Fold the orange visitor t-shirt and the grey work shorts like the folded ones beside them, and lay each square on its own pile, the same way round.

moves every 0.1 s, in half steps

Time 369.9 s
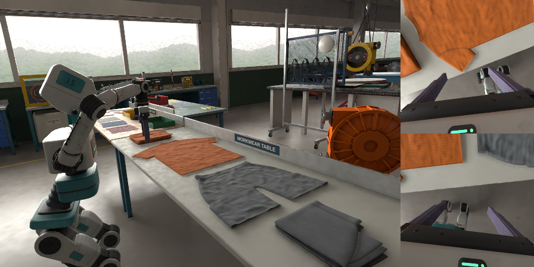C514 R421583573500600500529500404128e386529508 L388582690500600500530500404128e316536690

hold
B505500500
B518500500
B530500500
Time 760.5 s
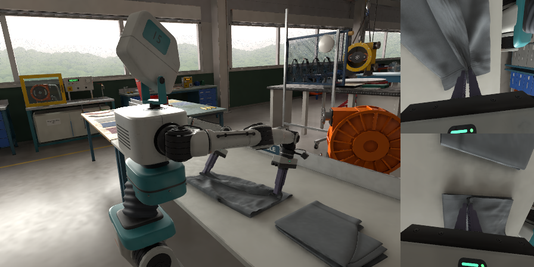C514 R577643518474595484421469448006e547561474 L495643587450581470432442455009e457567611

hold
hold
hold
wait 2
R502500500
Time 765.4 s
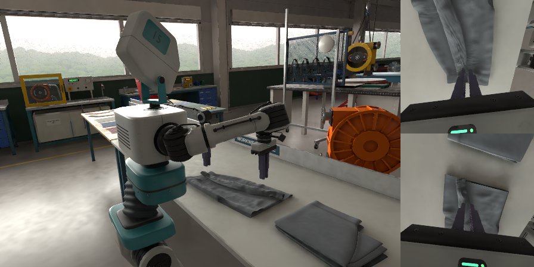C514 R561625521500600500424500435008e551538450 L498625572500600500427500432010e441551621

R451518482500490502500 L479514468500490502500
R459518482500490500500 L481514475500492502500
R470516487 L488512483500494500500
R481510492500496502500 L492508490498496500503
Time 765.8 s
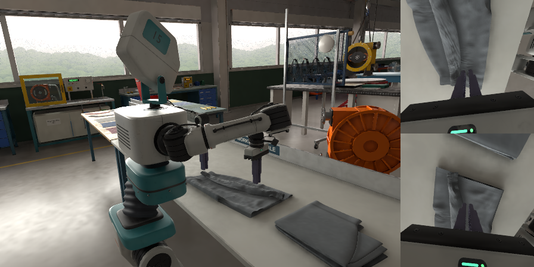C514 R553628518500600500428500430008e552538446 L495628567500600500431500427010e442552620

R491504496 L495504495
hold
hold
L500500502500500500497
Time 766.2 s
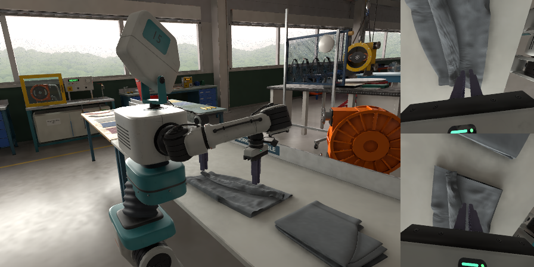C514 R552628518499600500429499430008e552539446 L494628566500600499431499427013e442553620

hold
hold
hold
R500508502502500499500 L500506500502500500500
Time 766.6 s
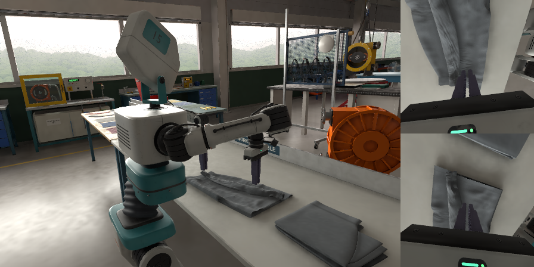C514 R552628518499600500429500430008e552539446 L494628567500600499431499427008e442553620

R497518503503500497500 L500516500502500499500
R497530505503500497500 L502528499505500497500
R495538511505500495500e501510513 L502538499505500495500
R495542511505500495500 L502542499505500495500
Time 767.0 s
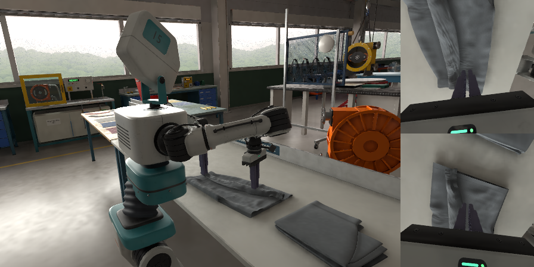C514 R552635520503600503429504430008e552541447 L494635567502600503432503427008e443555620

R496542509505500495500 L502542500505500495500e507512497
R496542509506498493500 L502542500505500495500
R496540509506498493500 L502540499506500493500
R496532507 L500530498
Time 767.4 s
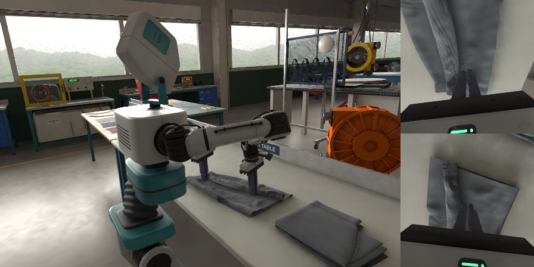C514 R551644522507600507430509429008e552544449 L495644566506600507432509427008e445559619

R499520506502500499500 L500520500503500497500
R500510502 L502510500
hold
L500500500
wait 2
